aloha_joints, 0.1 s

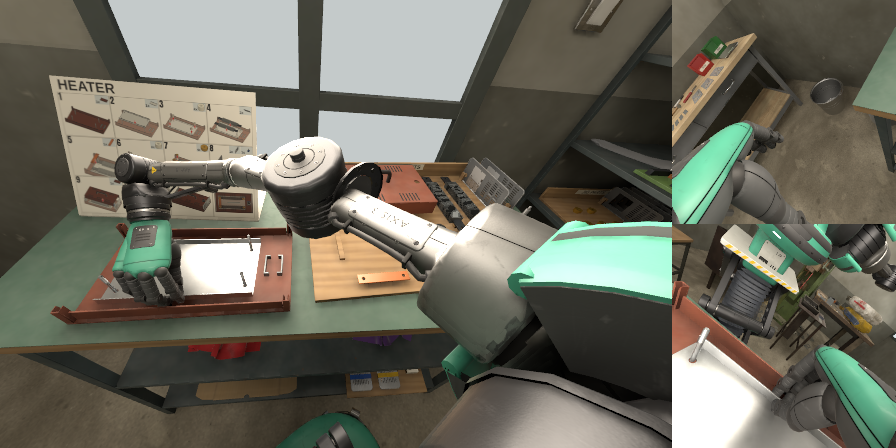R joints 94 -4 -109 35 -35 104 59, 465 31 29, -24 6 -97, -90 35 25, 0, tips 16 39 124, 22 54 126, 3 50 126, -13 50 122, -28 50 109. L joints 88 112 -70 137 68 -75 62, 378 424 166, -1 0 -100, -85 -52 1, 96, tips 15 12 123, 21 -106 124, 4 -106 125, -13 -107 122, -28 -104 102. Torso joints 215. Base. Head -35 37. Camera 140 -50 448, 55 -46 -70, -57 -82 9
[1.532, 1.946, -1.216, 2.398, 1.187, -1.313, 1.075, 1.00, 0.015, 0.012, 0.123, 0.021, -0.106, 0.124, 0.004, -0.106, 0.125, -0.013, -0.107, 0.122, -0.028, -0.104, 0.102, 1.632, -0.061, -1.905, 0.612, -0.615, 1.818, 1.028, 0.00, 0.016, 0.039, 0.124, 0.022, 0.054, 0.126, 0.003, 0.050, 0.126, -0.013, 0.050, 0.122, -0.028, 0.050, 0.109, 0.215, 0.000, 0.000, 0.000, -0.614, 0.643]

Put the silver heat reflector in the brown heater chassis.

[1.532, 1.947, -1.216, 2.397, 1.188, -1.313, 1.073, 1.00, 0.015, 0.012, 0.123, 0.021, -0.106, 0.124, 0.004, -0.106, 0.125, -0.013, -0.107, 0.122, -0.028, -0.104, 0.102, 1.631, -0.065, -1.910, 0.616, -0.620, 1.813, 1.032, 0.04, 0.016, 0.035, 0.124, 0.022, 0.057, 0.126, 0.002, 0.056, 0.126, -0.013, 0.053, 0.121, -0.028, 0.055, 0.109, 0.215, 0.000, 0.000, 0.000, -0.614, 0.643]
